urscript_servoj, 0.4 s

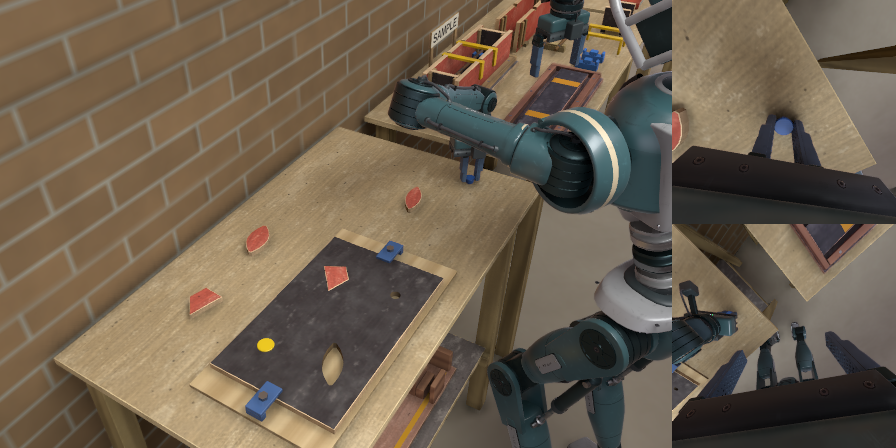R joints 118 29 -92 99 -64 97 -108, 409 -83 1143, 0 0 -100, 0 -100 0, 110. L joints 97 28 -114 101 92 -69 51, 441 102 881, 1 1 -100, -35 -94 -1, 24. Torso joints 398. Base. Camera -597 1002 1790, 70 -35 -62, -47 -88 -3
servoj([2.0639, 0.4983, -1.6130, 1.7321, -1.1102, 1.6902, -1.8885]) # right
rq_move(0) # right
servoj([1.6889, 0.4916, -1.9900, 1.7645, 1.5970, -1.1989, 0.8911]) # left
rq_move(200) # left
set_torso([0.398])
set_base([0.000, 0.000, 0.0000])

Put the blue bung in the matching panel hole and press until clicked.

servoj([2.0631, 0.4979, -1.6136, 1.7336, -1.1112, 1.6888, -1.8871]) # right
servoj([1.7972, 0.5845, -1.9517, 1.8738, 1.6694, -1.2770, 0.8830]) # left
rq_move(255) # left
set_base([0.000, 0.000, -0.0005])
